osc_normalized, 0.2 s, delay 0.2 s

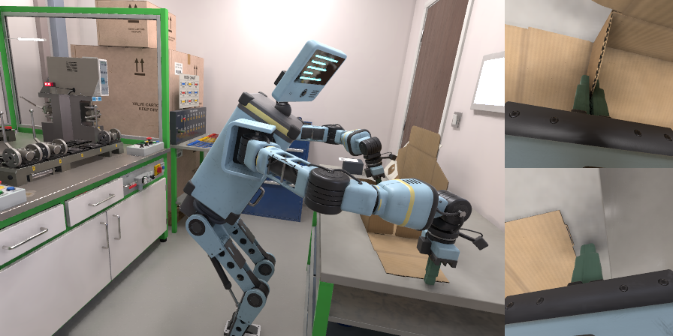R 603 -431 18, -1 0 -100, 3 -100 0, 0. L 580 142 71, 37 0 -93, 2 -100 0, 2. Base. Camera 252 -1210 485, -18 95 -26, 98 21 6

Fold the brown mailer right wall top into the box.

[0.000, 0.013, -0.001, 0.000, 0.000, 0.000, 0.99, 0.000, 0.000, 0.000, 0.000, 0.000, 0.000, 1.00, 0.000, 0.000, 0.000]
